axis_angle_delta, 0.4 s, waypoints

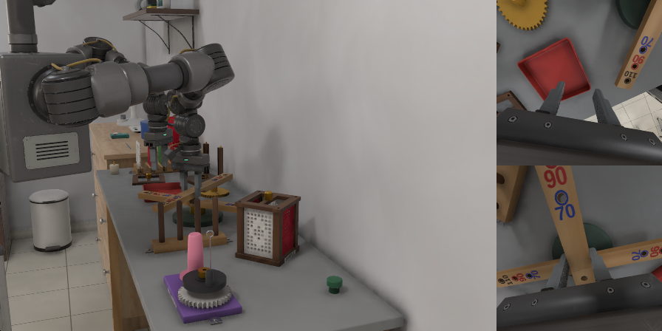R 500 3 97, 0 -1 -100, -47 88 0, 35. L 530 261 132, 0 0 -100, -88 -48 0, 50. Base. Camera -291 -1338 541, 59 78 -23, 80 -60 0

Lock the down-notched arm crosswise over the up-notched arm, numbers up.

right position: 0.0 0.0 -1.5; rotation: 0.54 -0.84 -0.03 0.1; gripper: 0.0
left position: 0.0 0.0 0.0; rotation: 0.99 0.08 0.06 0.1
base: 0.0 0.0 0.0
